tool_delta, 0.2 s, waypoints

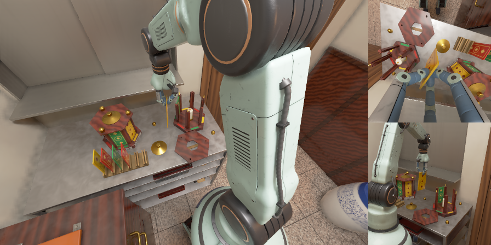R -78 438 466, 2 100 -1, -100 2 -7, 1, tips 0 -9 147, 5 5 146, -6 5 145. Base. Head -34 51. Camera 756, 0 78 62, 100 0 0

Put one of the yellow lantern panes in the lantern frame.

R449423469501499506502t500516491i484488488m514489490 B500500500 E501500
